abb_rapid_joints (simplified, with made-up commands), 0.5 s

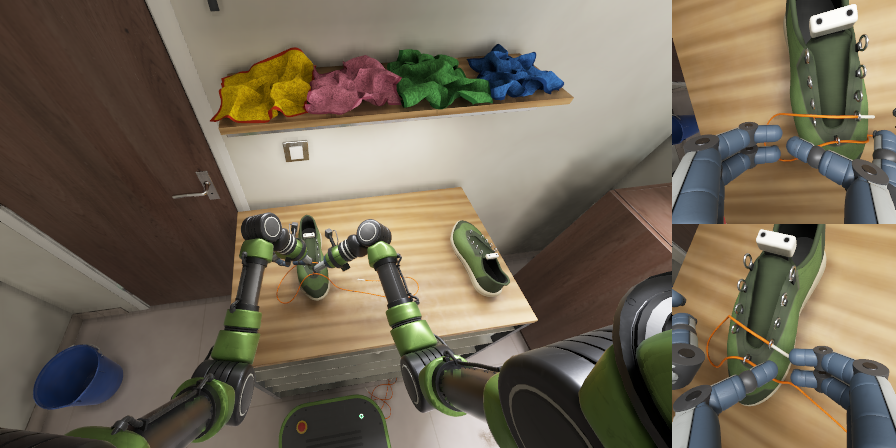R joints -6 7 90 52 -92 67, 549 -47 977, 31 29 -90, 44 -89 -13, 11, tips 0 -15 130, 12 13 130, -12 13 130. L joints -14 13 92 32 -97 90, 557 63 999, 20 9 -98, -28 -95 -15, 4, tips 0 11 130, 12 -10 130, -12 -10 130. Torso joints 790. Base. Camera 108 -11 1787, 59 -9 -80, -15 -99 0
T_ROB_R: MoveAbsJ [-6.3,7.3,90.1,52.3,-92.1,66.7], v10, fine, tool0;
T_ROB_R: g_MoveTo 10.7;
T_ROB_R: Set_thumb [0.0,-14.6,129.7];
T_ROB_R: Set_index [11.5,13.3,130.5];
T_ROB_R: Set_middle [-11.5,13.1,130.4];
T_ROB_L: MoveAbsJ [-13.9,13.2,91.9,32.3,-96.7,89.5], v10, fine, tool0;
T_ROB_L: g_MoveTo 4.2;
T_ROB_L: Set_thumb [0.0,11.1,129.6];
T_ROB_L: Set_index [11.5,-10.4,130.4];
T_ROB_L: Set_middle [-11.5,-10.0,130.4];
Set_torso [789.5];
Set_base [0.0,0.0,0.0];

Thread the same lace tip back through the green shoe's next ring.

T_ROB_R: MoveAbsJ [-6.8,8.3,87.2,52.7,-90.3,68.7], v30, fine, tool0;
T_ROB_R: g_MoveTo 10.4;
T_ROB_R: Set_thumb [0.0,-14.8,129.7];
T_ROB_R: Set_index [11.5,12.9,131.3];
T_ROB_R: Set_middle [-11.5,13.5,131.2];
T_ROB_L: MoveAbsJ [-9.7,10.0,95.2,37.6,-94.7,84.1], v50, fine, tool0;
T_ROB_L: g_MoveTo 10.1;
T_ROB_L: Set_thumb [0.0,14.1,129.6];
T_ROB_L: Set_index [11.5,-13.4,130.4];
T_ROB_L: Set_middle [-11.5,-13.0,130.4];
Set_base [0.1,0.0,0.0];
